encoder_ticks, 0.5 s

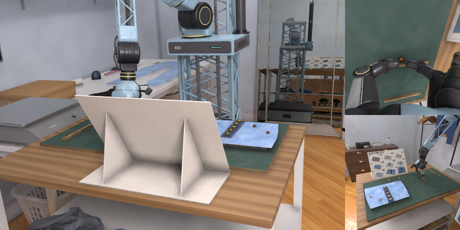R joints 20 51 25 104 -51 24 44, 765 -13 60, 19 0 -98, 98 -5 19, 13, tips 0 -19 158, 30 124 157, 0 17 160, -30 124 157. Torso joints 581. Base. Camera 1952 777 520, -86 -43 -29, -43 90 -7
2273,2633,2329,3234,1468,2317,2547,13,0,-19,158,30,124,157,0,17,160,-30,124,157,581,0,0,2048

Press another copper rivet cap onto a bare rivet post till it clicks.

2263,2653,2300,3221,1459,2294,2561,13,0,-20,158,30,124,157,0,17,160,-30,125,158,581,0,0,2048
